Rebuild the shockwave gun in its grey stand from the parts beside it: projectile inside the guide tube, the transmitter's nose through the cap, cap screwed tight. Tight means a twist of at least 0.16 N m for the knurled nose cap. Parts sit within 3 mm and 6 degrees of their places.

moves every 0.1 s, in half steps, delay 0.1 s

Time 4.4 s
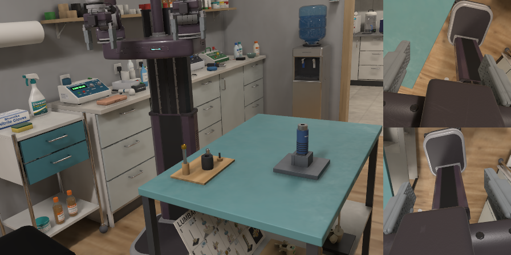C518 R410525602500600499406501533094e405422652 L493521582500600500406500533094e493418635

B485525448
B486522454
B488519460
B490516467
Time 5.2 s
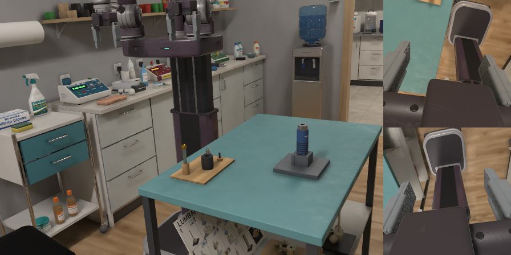C518 R412525616500600499415500553094e419422668 L489521578499600500415500553094e501418630

hold
hold
hold
hold
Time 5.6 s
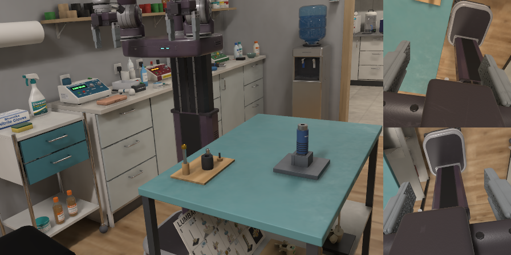C518 R412525616500600499416500554094e420422668 L489521578500600500416500554094e501418629

hold
E513500
E540501
E574502
E604502
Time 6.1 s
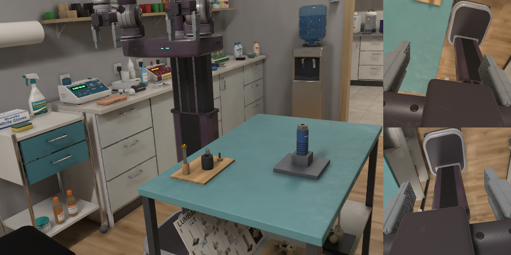C518 R412525616500600499416500554094e420422668 L489521578500600500416500554094e501418629

E623502
E627502
E615502
E588502
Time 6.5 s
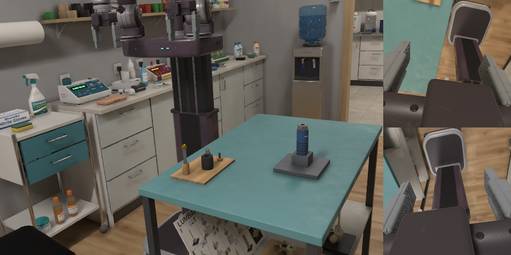C518 R412525616500600499416500554094e420422668 L489521578500600500416500554094e501418629

E553501
hold
hold
hold
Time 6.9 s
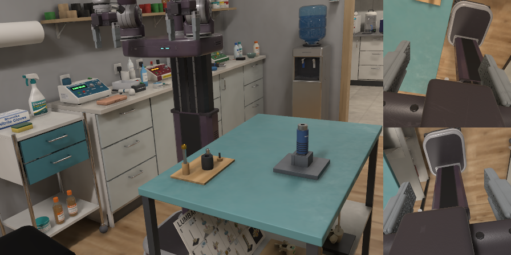C518 R412525616500600499416500554094e420422668 L489521578500600500416500554094e501418629

hold
hold
hold
L498518495500494500500
L498542483500488500500
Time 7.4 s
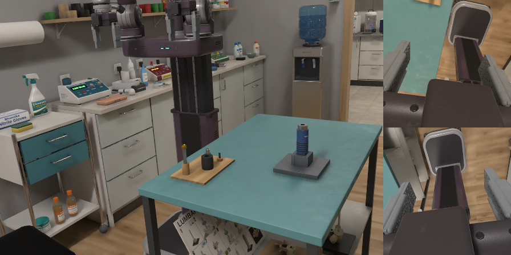C518 R412525616500600499416500554094e420422668 L489521578500600500415500553094e501418629

L495566472500480500500
L492580464500474500500
L493584462498470499500
L495582463497468501460
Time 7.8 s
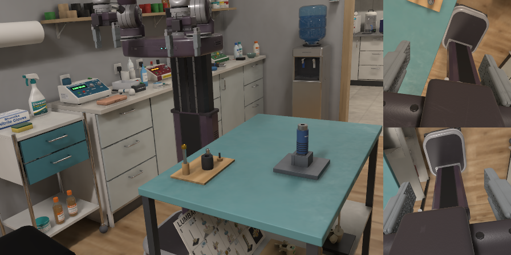C518 R412525616500600499416501554094e420422668 L488537571500600501408500539094e498423615

L495584463497468501460
L494586458497468501460
L492586452497468501483
L493584451498468499500
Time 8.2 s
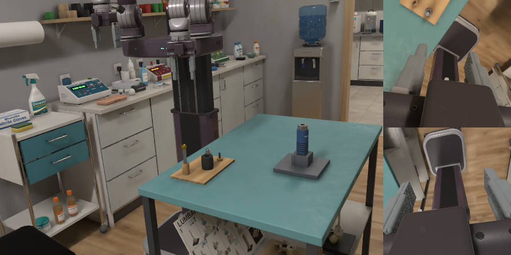C518 R412525616500600499416501554094e420422668 L486556562500600501401500515044e494435596

L493580451498468499500
L491578450497468501500
L490578447497468501500
L491578445497468501500
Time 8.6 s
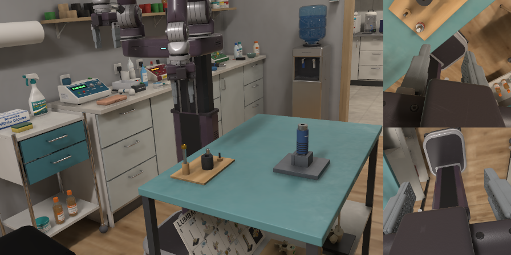C518 R412525616500600499416500554094e420422668 L485574550500600501400500491044e491451581

L492578443497470501500
L491574445496472500500
L495560456496478498500
L496542470498484499500
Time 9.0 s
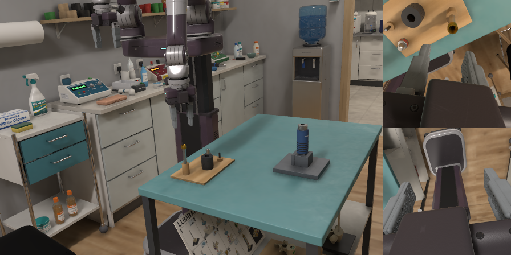C518 R412525616500600499416500554094e420422668 L483590538500600501405500470044e490470571

L497520485497492501500
hold
hold
hold
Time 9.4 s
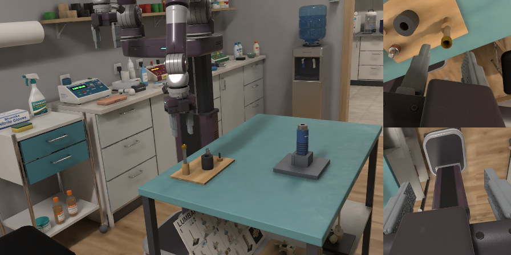C518 R412525616500600499416500554094e420422668 L483595535500600500406500465044e489477569

hold
hold
hold
L498496504
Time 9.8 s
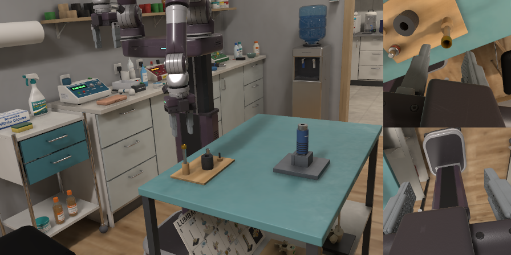C518 R412525616500600499416500554094e420422668 L483595534500600500406500465044e489477569

hold
hold
hold
L500516504
L502534505
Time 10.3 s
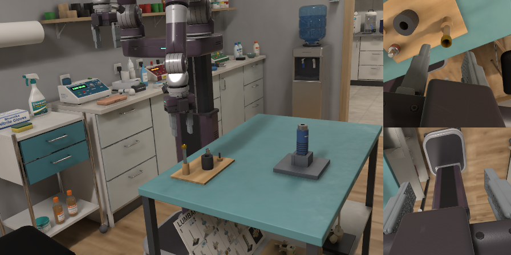C518 R412525616500600499416500554094e420422668 L482594535500600500406500465044e489476569

L501544503
L501544503
L500534504
L500522504
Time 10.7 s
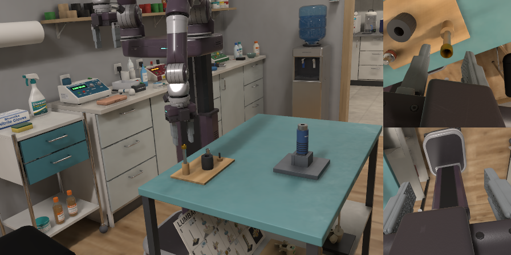C518 R412525616500600499416500554094e420422668 L483604535500600500406500465044e489485567

L501510503
hold
hold
L499498502500500500460
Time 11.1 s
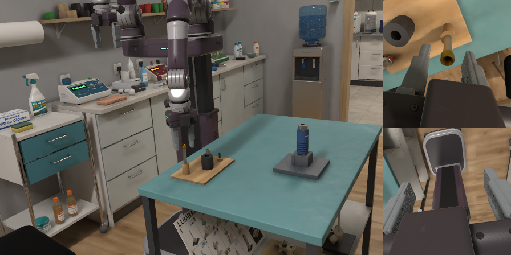C518 R412525616500600499416500554094e420422668 L483607535500600500406500465044e489488567

L499498502500500500460
L499498502500500500460
L498496504500500500483
L498494504
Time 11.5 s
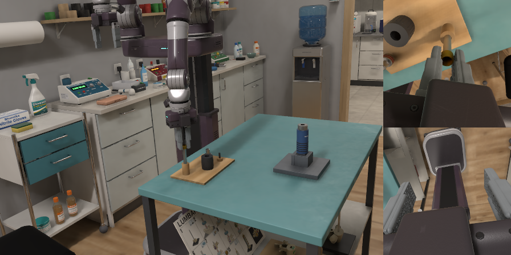C518 R412525616500600499416500554094e420422668 L483607535500600500406500465017e489488567

L501478503
L501458503
L501446503
L501438503
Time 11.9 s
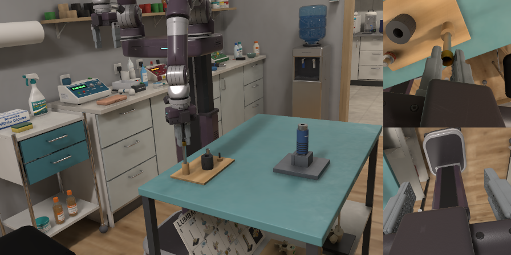C518 R412525616500600499416500554094e420422668 L483603535500600500406500465017e489484567

L514424503
L530416503
L558426502500500500500
L585444503
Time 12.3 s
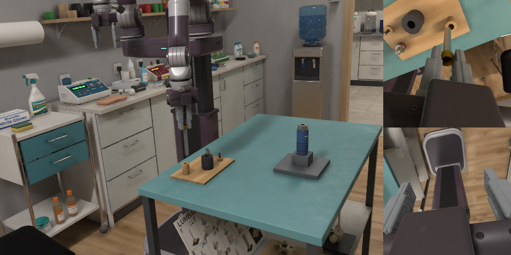C518 R412525616500600499416500554094e420422668 L486587535500600500406500465017e492470571

L600458505
L605468503
L605472503
L605470503
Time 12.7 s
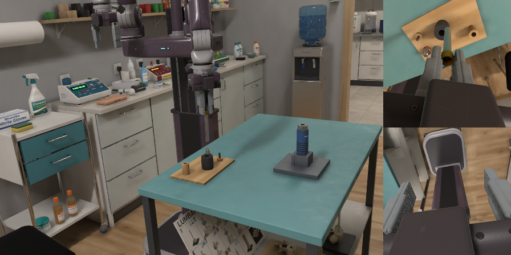C518 R412525616500600499416500554094e420422668 L509577535499600500406499465017e509461574

L605470503
L605470503
L605470503
L607470504
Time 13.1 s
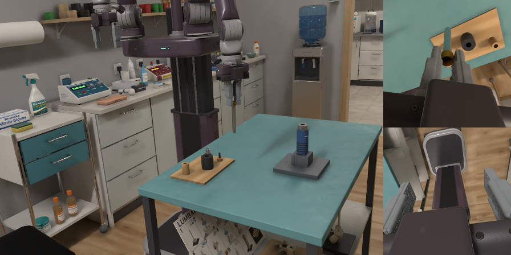C518 R412525616500600499416501554094e420422668 L532571535499600500406499465017e523458577

L607472504
L605476503
L608482502
L608488502
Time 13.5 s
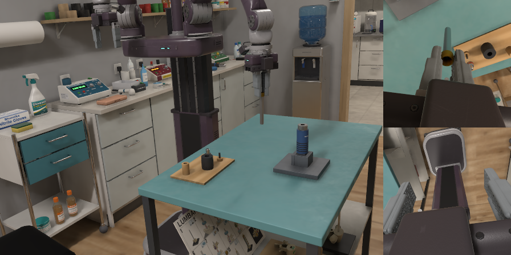C518 R412525616500600499416501554094e420422668 L552566535499600500406499465017e532459580

L607498504
L603506504
L582508504
L557506504
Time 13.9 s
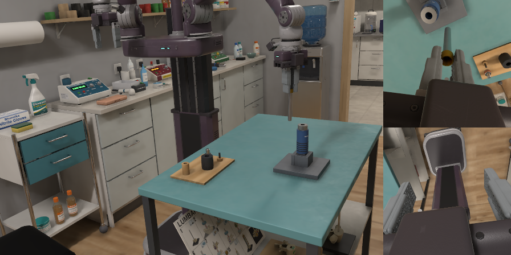C518 R412525616500600499416501554094e420422668 L575565535499600500406499465017e545466582

L530502503
hold
hold
hold
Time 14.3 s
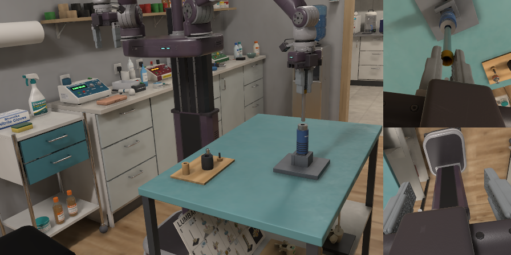C518 R412525616500600499416500554094e420422668 L583566535500600500406500465017e549471582

L498506504
L500514504
L500516504
L498512504
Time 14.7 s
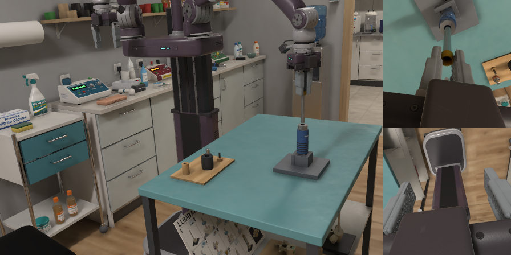C518 R412525616500600499416500554094e420422668 L583568535500600500406500465017e549472582

L498510504
L498508504
L498504504
hold
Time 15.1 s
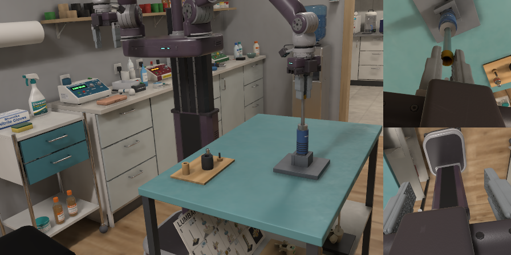C518 R412525616500600499416500554094e420422668 L583571536500600500406500465017e549474582

hold
hold
L499520502
L499546502
L499562502
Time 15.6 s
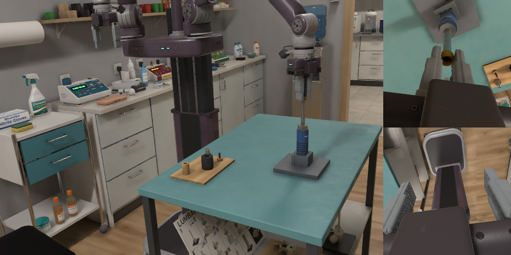C518 R412525616500600499416500554094e420422668 L583573536500600500406500465017e550475581

L499566502
L498564504
L500554504
L500536504
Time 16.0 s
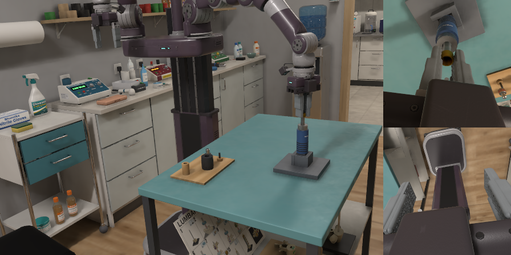C518 R412525616500600499416500554094e420422668 L583588535500600500406500465017e551487579

L498518504
L498506504
L498502504500498500513
hold
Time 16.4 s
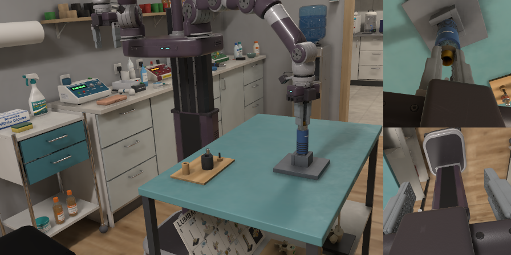C518 R412525616500600499416500554094e420422668 L583593536500600500406500465022e551492579

L500500500500500500500
hold
L499496502
L495478504
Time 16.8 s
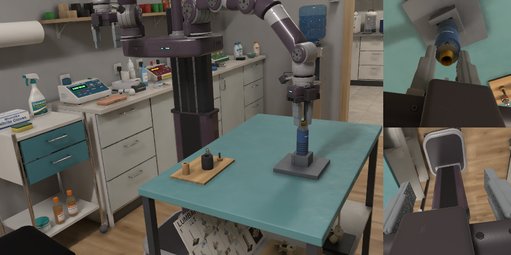C518 R412525616500600499416500554094e420422668 L583594536500600500406500465030e551492579

L484460507500500500497
L451466519500500500497
L419486531500500500497
L405502537
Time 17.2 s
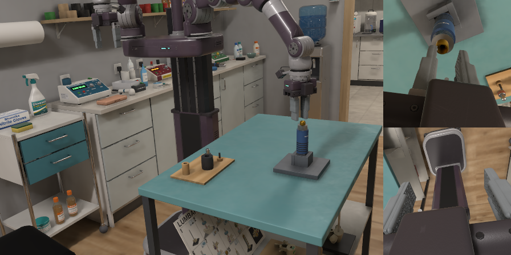C518 R413525616500600499416500554094e420422668 L578589537500600500406500465027e549483579

L400516536
L403526536
L406532535
Re499500502 L406532535e459498480
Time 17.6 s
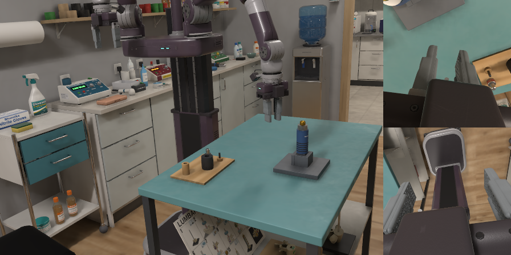C518 R412525616500600499416500554094e420422668 L558592544501600500406501465027e540476577

L405532537
L405534537
L406534535
L406534535
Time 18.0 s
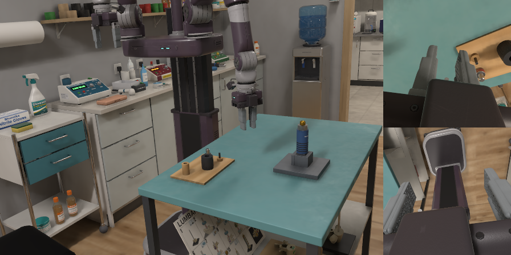C518 R412525616500600499416500554094e420422668 L537600551501600500406501465027e529476573

L410536535
L422552530
L438566525
L464562517
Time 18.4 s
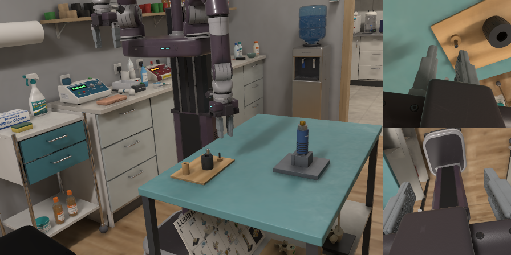C518 R412525616500600499416500554094e420422668 L518609558500600500406500465027e516483570

Re498500499 L486548508e487550502
L498526504
hold
hold
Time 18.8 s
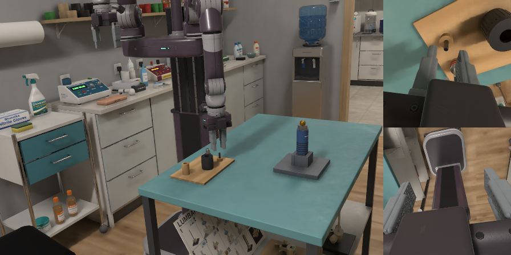C518 R412525616500600499416500554094e420422668 L513620560500600500406500465027e512493569

hold
L501514503
L502528501
L502526501
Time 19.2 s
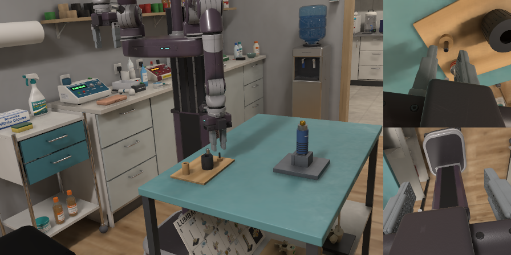C518 R412525616500600499416500554094e420422668 L514622560500600500406500465027e513497569

L501518503
L501508503
hold
L499498502
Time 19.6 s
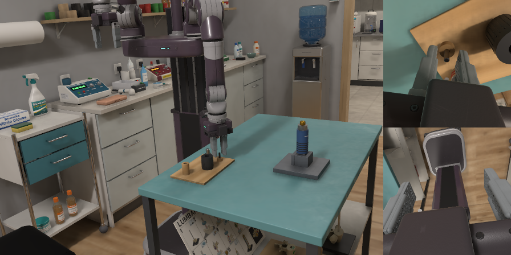C518 R412525616500600499416500554094e420422668 L514626559500600500406500465027e513499569

L498498504500500500473
hold
hold
hold
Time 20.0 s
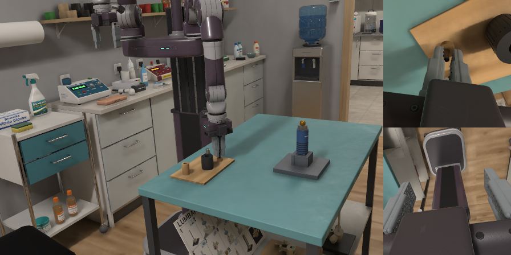C518 R412525616500600499416500554094e420422668 L514626560500600500406500465006e513499569

L499494502
L499476502
L502452501
L510424499
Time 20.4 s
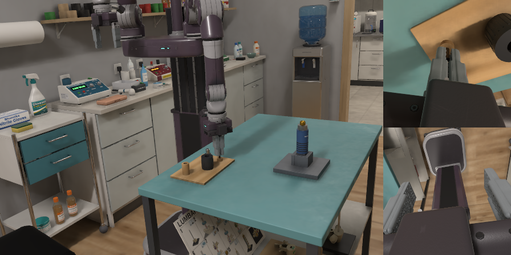C518 R412525616500600499416500554094e420422668 L514624560500600500406500465005e513497569

L523406495e518414521
Re499500497 L546410487e532420525
L569424478
L583436473
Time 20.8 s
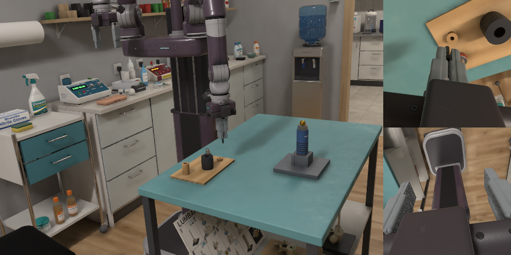C518 R412525616500600499416500554094e420422668 L519606558500600500406500465005e517481573

L592444470
L594446470
L594446470
L592448469
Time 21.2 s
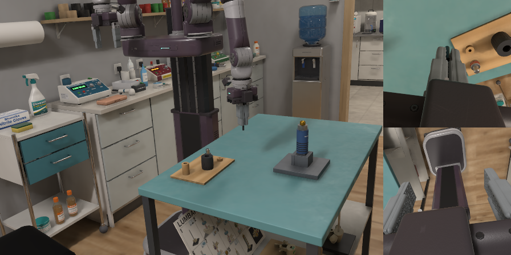C518 R412525616500600499416500554094e420422668 L538594551499600500406499465005e529472577

L594450470
L599460470
L602472467
L603486465
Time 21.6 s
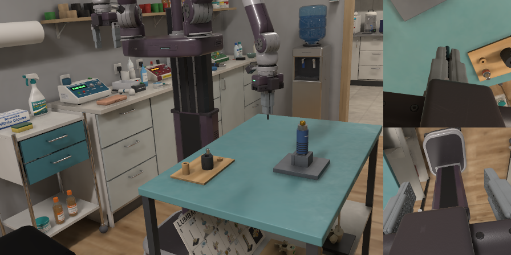C518 R412525616500600499416501554094e420422668 L559584544499600500406499465005e539470580

L598498467
L580506475
L554506484
L527502492
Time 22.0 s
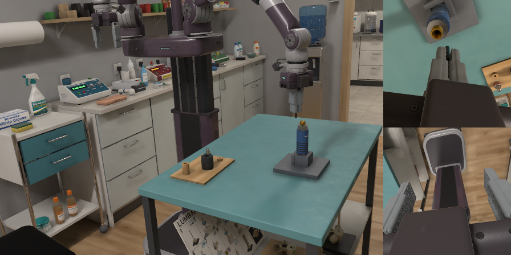C518 R413525616500600499416500554094e420422668 L579583537499600501406499465005e549481580

L507500499
hold
hold
L499502502
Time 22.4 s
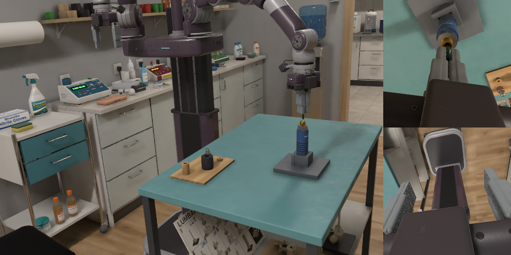C518 R412525616500600499416500554094e420422668 L583583536500600500406500465005e550484580

L499510502
L499516502
L499518502
L499518502
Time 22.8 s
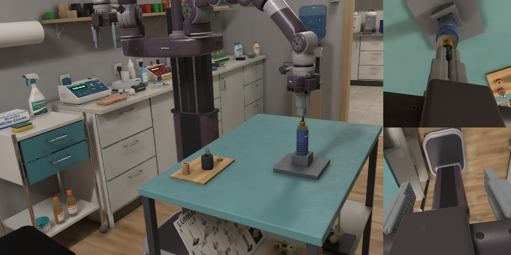C518 R412525616500600499416500554094e420422668 L583586535500600500406500465005e550486580

L498518504
L499508502498500499500
hold
L498498504
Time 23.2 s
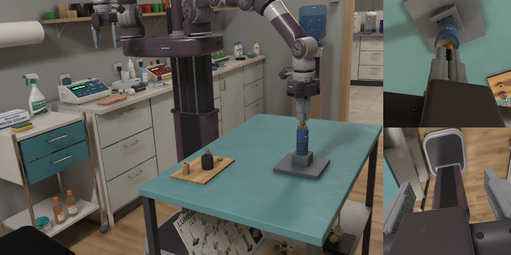C518 R412525616500600499416500554094e420422668 L583590535500600500406500465005e550489580

hold
hold
L499496502500500500520
hold
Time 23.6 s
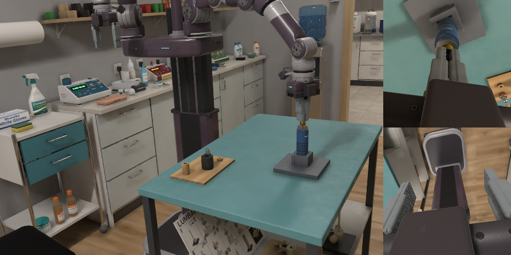C518 R412525616500600499416500554094e420422668 L583590535500600500406500465005e550489580

hold
hold
L494490506
L485476510
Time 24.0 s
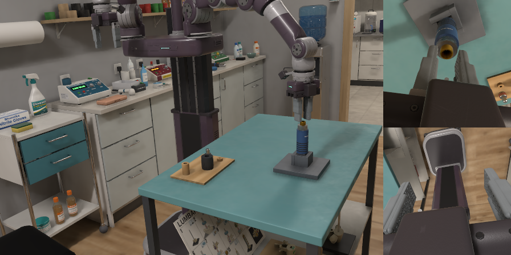C518 R412525616500600499416500554094e420422668 L583590535500600500406500465025e550488580

L464472517500500500510
L434486528
L414502537
L404514541
